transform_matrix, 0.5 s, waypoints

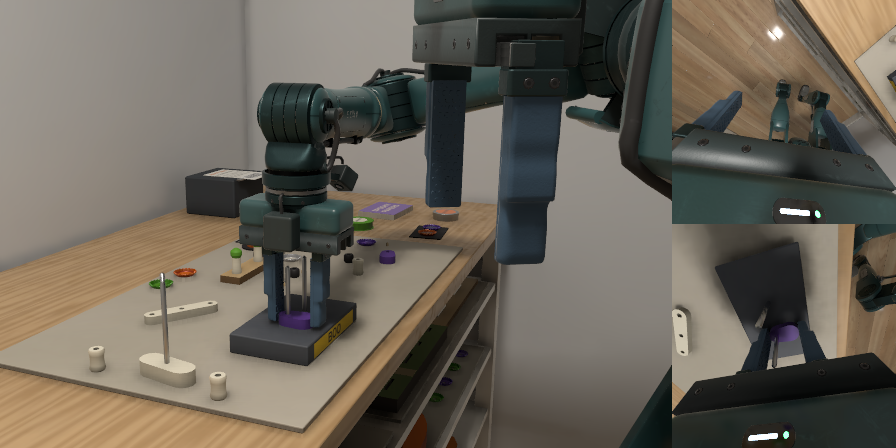R 412 -189 893, 0 0 -100, -86 50 0, 39. L 348 182 1085, 0 0 -100, 0 -100 0, 110. Base. Camera 471 535 1165, -13 -96 -24, -99 14 0
right matrix: -0.503 -0.864 0.004 0.412 -0.864 0.503 0.001 -0.189 -0.003 -0.003 -1.000 0.893; gripper: 0.039
left matrix: 1.000 0.000 0.000 0.348 0.000 -1.000 0.000 0.182 0.000 0.000 -1.000 1.085; gripper: 0.110
base: 0.000 0.000 0.000

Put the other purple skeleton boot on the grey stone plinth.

right matrix: -0.503 -0.864 0.004 0.412 -0.864 0.503 0.001 -0.189 -0.003 -0.003 -1.000 0.900; gripper: 0.054
